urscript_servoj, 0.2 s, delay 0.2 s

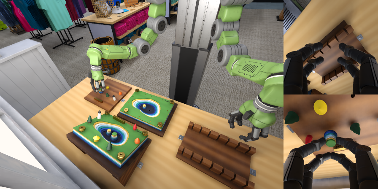R joints 25 -1 39 72 147 112 44, 546 -396 65, 30 -7 -95, 25 97 0, 17, tips 18 -16 145, 18 17 146, -18 4 142, -18 -5 142. L joints 26 -6 64 56 116 153 -43, 475 390 131, 0 -1 -100, 67 74 0, 34, tips 18 25 147, 18 -25 147, -18 -24 146, -18 24 146. Torso joints 768. Base. Camera 873 235 622, -55 -44 -71, -54 83 -10
servoj([0.4337, -0.0220, 0.6874, 1.2499, 2.5632, 1.9568, 0.7619]) # right
rq_move(220) # right
set_thumb([0.018, -0.016, 0.145]) # right
set_index([0.018, 0.017, 0.146]) # right
set_middle([-0.018, 0.004, 0.142]) # right
set_ring([-0.018, -0.005, 0.142]) # right
servoj([0.4580, -0.1013, 1.1194, 0.9819, 2.0255, 2.6689, -0.7420]) # left
rq_move(187) # left
set_thumb([0.018, 0.025, 0.147]) # left
set_index([0.018, -0.025, 0.147]) # left
set_middle([-0.018, -0.024, 0.146]) # left
set_ring([-0.018, 0.024, 0.146]) # left
set_torso([0.768])
set_base([0.000, 0.000, 0.0000])

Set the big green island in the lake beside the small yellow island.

servoj([0.3957, -0.0655, 0.7847, 1.2939, 2.4877, 2.1028, 0.6743]) # right
rq_move(250) # right
set_thumb([0.018, 0.004, 0.137]) # right
set_index([0.018, -0.013, 0.131]) # right
set_middle([-0.018, -0.014, 0.132]) # right
set_ring([-0.018, 0.012, 0.132]) # right
rq_move(188) # left
set_thumb([0.019, 0.025, 0.146]) # left
set_base([0.000, 0.000, 0.0002])
